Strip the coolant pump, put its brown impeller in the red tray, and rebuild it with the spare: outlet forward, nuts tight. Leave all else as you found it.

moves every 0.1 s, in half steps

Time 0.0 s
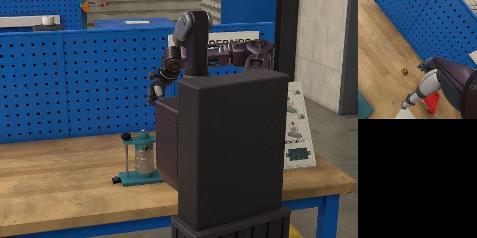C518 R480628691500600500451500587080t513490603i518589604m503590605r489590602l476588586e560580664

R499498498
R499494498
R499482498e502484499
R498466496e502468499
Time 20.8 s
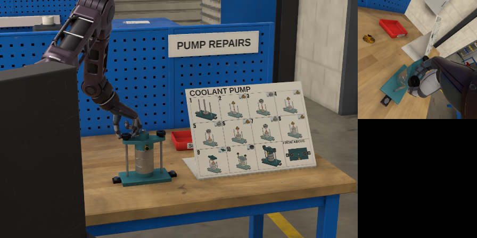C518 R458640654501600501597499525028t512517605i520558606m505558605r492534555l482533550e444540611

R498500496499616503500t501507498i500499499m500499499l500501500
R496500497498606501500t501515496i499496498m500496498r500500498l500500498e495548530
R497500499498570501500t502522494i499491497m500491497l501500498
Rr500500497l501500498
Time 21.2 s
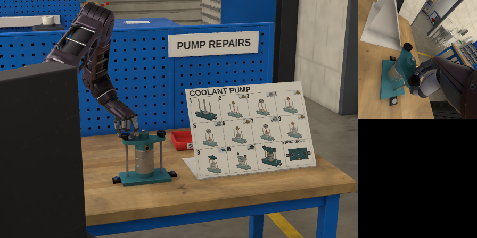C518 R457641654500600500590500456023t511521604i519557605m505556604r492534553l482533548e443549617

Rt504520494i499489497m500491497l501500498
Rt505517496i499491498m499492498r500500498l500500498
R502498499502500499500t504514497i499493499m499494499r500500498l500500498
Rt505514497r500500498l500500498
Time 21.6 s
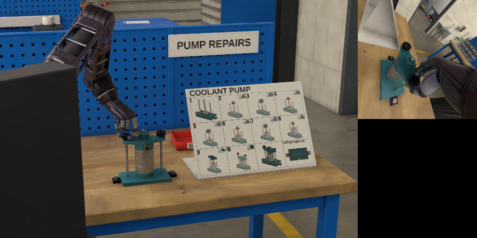C518 R457640654500600500589500454023t511520604i520556605m505555605r492533551l482533546e443549617

Rt505517496i499492498m500494498r500500498
R502498499500474500500t505521494i499490497m500493497r500501498l500501498
R502498499500430500500t505522493m500492497e492468484
R502498499502398499500t504521493m500493497
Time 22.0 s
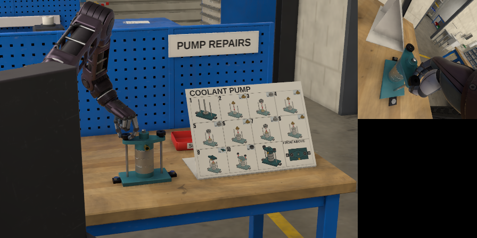C518 R458640654500600500597500475022t512520604i520556605m505555604r492534549l482534544e443546615

R503498501502386499500r499501499l500501499
R503498501499382498500e533466464
R502498499499382498500
R500498500500382500500
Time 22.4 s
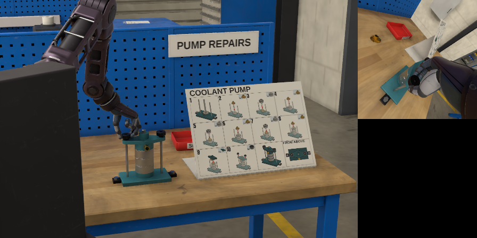C518 R458640654500600500585500553022t513520604i520555605m505554604r491535548l482535543e447539608

R499498498500382500500m500495498r500501499
R499498498500384500500
R499498498500382500500
R499498498502384499500t500520494
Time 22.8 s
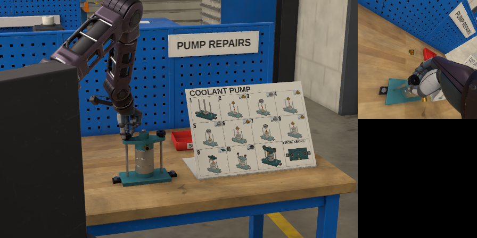C518 R458640654500600500517500599022t515521604i520556605m504554604r491536547l482535543e465540597

R498498496502384499500
R498498496500386500500
R498498496499390498500
R498498496500414500500t499509498i499494499m500496499
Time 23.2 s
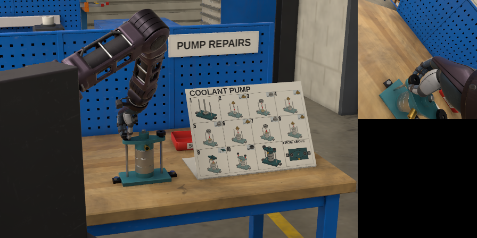C518 R458640654500600500440500580022t514522604i520558605m504556605r492536547l482535543e480552588

R498498496500450500500t500499500i500499500m500499500
R498498496500504500500t500497500i500501500m500501500
R498500496500562500500t501495500i500503500m500503500
R498498496500602500500
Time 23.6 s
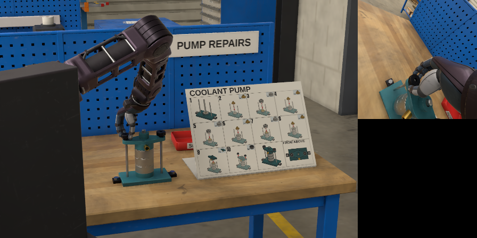C518 R458640654500600500438500579027t514519604i521560606m504558605r492536547l482535543e480552588

R499498498500616500500
R498500501500618500500t500499500m500500499e416438551
R498500501500618500500
R497500499499618498500t499500500m501501500r500498502l500498502
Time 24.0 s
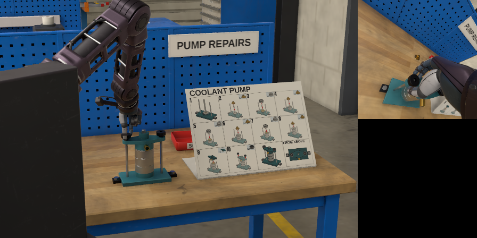C518 R458640654499600500517500599031t515517604i520562606m504559604r492536547l482535543e464540597

R499500498499616498500m501502501r500498505l500498504
R499500498501614497500t498500501r500498505l500498504e422502553
R499500498502616499500t499500500r500500503
R498500496500616500500t499500500i499494500m500495500r500500504l501500504
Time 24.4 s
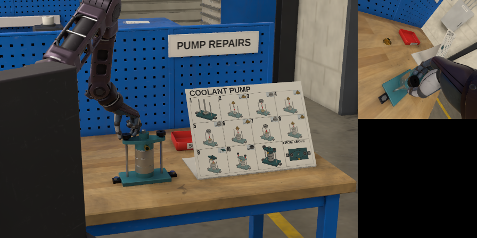C518 R458640654500600501578499563032t513516605i520562606m505561605r492533552l482533547e447538608

R498500496498618501500
R498500496498616501500t500507499i499497499m500498499
R498500496498616501500t501516497i499495498m500496498r500501499l500501499
R497500499500564500500t502523494i499492497m500492497r500500497l500500498e491530521
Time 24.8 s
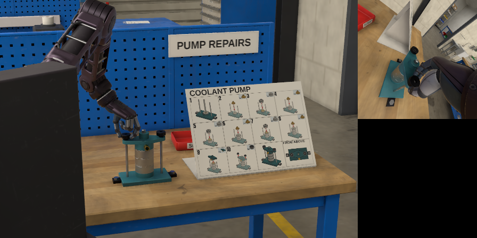C518 R458640654500600500596500473025t512519604i519556605m505556604r492534555l482533550e444547615

R500500500500476500500t503523493i499490497m500492497
R502498499500410500500t504521494i499489497m500492497r500500498l501500498e491458478
R502496499500386500500r500500498
R502496499500384500500r500500498l501500498e518460466
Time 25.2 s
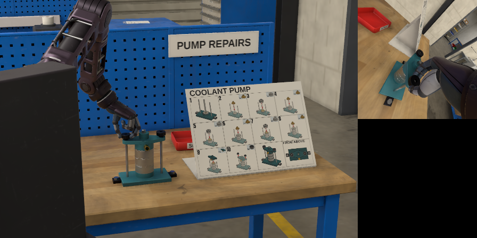C518 R458640654500600500599500515022t513520604i520556605m505555604r492534552l483533547e442541612

R502498499500384500500t502522493i499491497r500500498l500500498
R502498499500384500500
R499498498500384500500r500500498l500500498
R499498498500382500500
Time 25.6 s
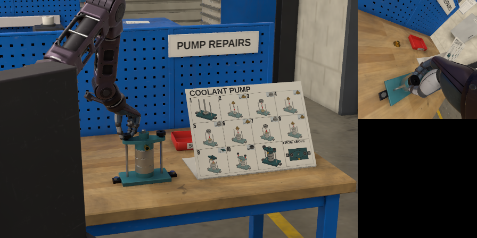C518 R458640654500600500555500583022t513521604i520556605m505555604r492534550l482533545e454537603

R499498498503384501500
R499498498503384501500
R499498498502384499500t501520494i498489497r500501499l500501499
R499498498501386497500
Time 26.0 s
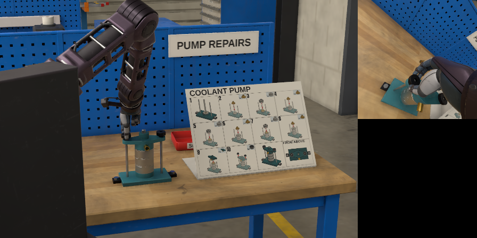C518 R458640654499600500486500599022t514522604i520557605m505556604r492533549l482533544e474545590

R499498498499392498500
R499498498500414500500t500510498i499494499m500495499
R499498498500450500500t500499500i500499500m500499500r500499501l500499501
R498498496500504500500t500497500i500502500m500502500
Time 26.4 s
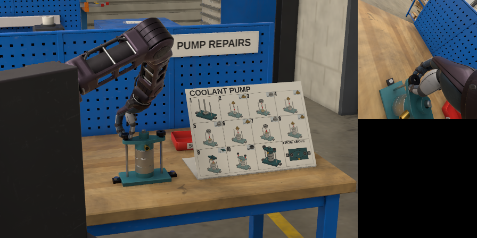C518 R458640654500600500425500566024t514522604i520559605m505557605r492534548l482534544e481556588

R498500496500564500500t500496500i500503500m500503500
R499498498500602500500
R497498499500618500500
R497498499500618500500
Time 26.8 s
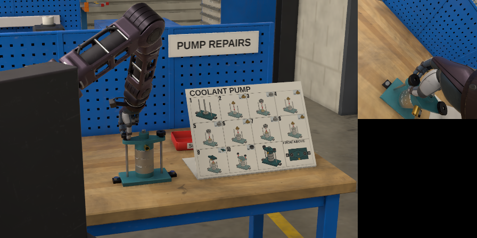C518 R458640654500600500474500597030t514518604i520562605m505560605r492533549l482533544e474545590

R498500501500618500500t500499500i500499500r500500501l500500501e401452561
R500500500502618499500t499499500m500501500r500500502
R497500499502618499500i500500499r500501504l500501503e384480568
R499500498500616500500i500501500r500500503l500500503e394494561
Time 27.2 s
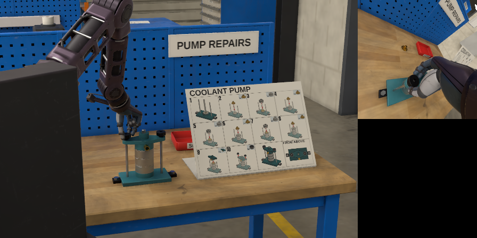C518 R458640654500600500546500589031t513517604i520561605m505561605r492533550l482533545e453537603

R498500501500616500500i500501500e449518545
R497500499500616500500t500505500i500496500m500496500r499500503l501499503e490536532
R498500496498616501500t500501500
R498500496498614501500i500495500m500496500
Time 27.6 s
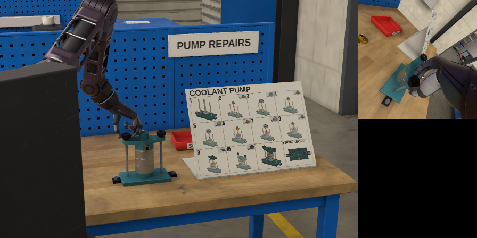C518 R458640654500600501599500515029t512517604i520558605m505558605r491533554l482532549e446542611

R496500497498616501500t501504500i499500500m499500500e489548535
R497500499498590501500t501512498i499498499m500498499r500500499l500501499e479536529
R497498499500546500500t502520495i499493498m500493497r500500497l500500498
Rt503523493i499490497m500491496l501500498
